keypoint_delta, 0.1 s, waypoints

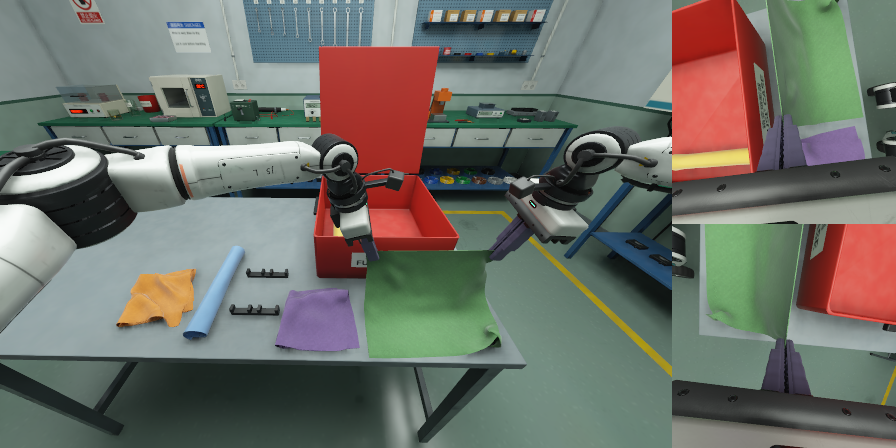R 370 360 378, -7 98 19, 1 -19 98, 2. L 85 362 379, 34 93 14, 0 15 -99, 2. Base. Head 0 36. Camera 1317, 0 59 81, 100 0 0

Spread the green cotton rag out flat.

R500444472501500503501502494 L501444472498501505498502496 B500500500 E500501
